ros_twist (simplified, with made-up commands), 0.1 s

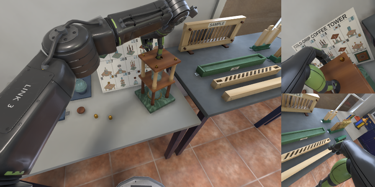R 521 -523 1091, -1 0 -100, 76 -64 0, 96, tips 15 -12 123, 21 106 124, 4 106 125, -13 107 122, -28 104 102. L 617 -48 988, 0 -2 -100, -84 -54 1, 47, tips 15 -16 124, 24 -78 125, 6 -78 125, -10 -43 56, -22 -42 51. Base. Camera 101 -2 1303, 66 2 -75, 2 -100 0

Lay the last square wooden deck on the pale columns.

right_twist: {linear: {x: 0.000, y: 0.000, z: 0.000}, angular: {x: 0.00, y: 0.00, z: 0.00}}
right_gripper: {position: 0.096}
right_thumb: {thumb_x: 0.000, thumb_y: 0.000, thumb_z: 0.000}
right_index: {index_x: 0.000, index_y: 0.000, index_z: 0.000}
right_middle: {middle_x: 0.000, middle_y: 0.000, middle_z: 0.000}
right_ring: {ring_x: 0.000, ring_y: 0.000, ring_z: 0.000}
right_little: {little_x: 0.000, little_y: 0.000, little_z: 0.000}
left_twist: {linear: {x: 0.000, y: 0.000, z: 0.000}, angular: {x: 0.00, y: 0.00, z: 0.00}}
left_gripper: {position: 0.051}
left_thumb: {thumb_x: -0.001, thumb_y: 0.026, thumb_z: 0.000}
left_index: {index_x: -0.001, index_y: -0.021, index_z: 0.000}
left_middle: {middle_x: 0.000, middle_y: -0.021, middle_z: 0.001}
left_ring: {ring_x: 0.000, ring_y: 0.000, ring_z: 0.000}
left_little: {little_x: 0.000, little_y: 0.000, little_z: 0.000}
cmd_vel: {linear: {x: 0.000, y: 0.000}, angular: {z: 0.00}}
